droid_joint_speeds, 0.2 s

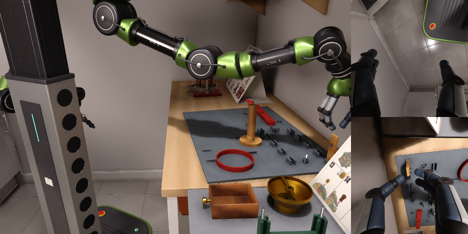R joints 86 61 45 20 -73 148, 159 -961 1029, -2 2 -100, -58 81 3, 22, tips 0 -20 146, 12 19 147, -12 19 146. L joints 0 -43 129 0 -109 0, 191 220 747, 30 0 -95, -95 0 -30, 126, tips 0 75 145, 12 -74 147, -12 -74 147. Torso joints 601. Base. Camera -684 -927 1339, 80 49 -36, 51 -86 -4

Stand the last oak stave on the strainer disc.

[0.00, 0.00, 0.00, 0.00, 0.00, 0.00, 0.82, 0.000, 0.000, 0.000, 0.000, 0.000, 0.000, 0.000, 0.000, 0.000, 0.00, 0.00, 0.00, 0.00, 0.00, 0.00, 0.00, 0.000, 0.000, 0.000, 0.000, 0.000, 0.000, 0.000, 0.000, 0.000, 0.000, 0.000, 0.000, 0.00]
